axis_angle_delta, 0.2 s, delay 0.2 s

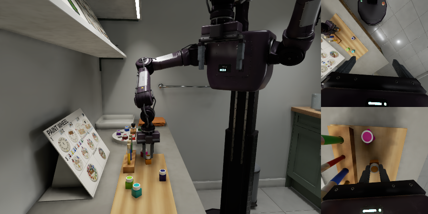R 409 -293 52, 0 0 -100, -78 63 0, 25. L 491 82 486, 0 0 -100, 0 100 0, 110. Base. Camera 1091 334 470, -77 -62 -18, -63 78 1

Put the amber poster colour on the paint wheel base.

right position: -0.5 -0.4 2.9; rotation: 0.11 0.23 -0.97 0.3; gripper: 0.0
left position: 0.0 0.0 0.0; rotation: -0.75 -0.64 -0.14 0.1
base: 0.0 0.0 0.0
